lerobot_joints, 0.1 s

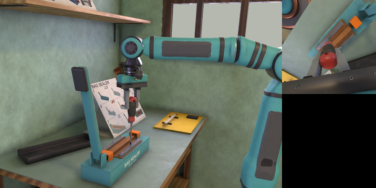R joints -31 -12 103 0 89 50, 466 239 1046, 0 -1 -100, 34 94 -1, 31. Camera -184 1004 1305, 61 -77 -21, -78 -63 3
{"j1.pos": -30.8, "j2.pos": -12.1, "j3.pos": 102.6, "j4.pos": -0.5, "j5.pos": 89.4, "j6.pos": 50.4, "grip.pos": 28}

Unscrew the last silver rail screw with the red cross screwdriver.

{"j1.pos": -30.6, "j2.pos": -12.3, "j3.pos": 103.1, "j4.pos": -0.4, "j5.pos": 89.0, "j6.pos": 15.8, "grip.pos": 20}
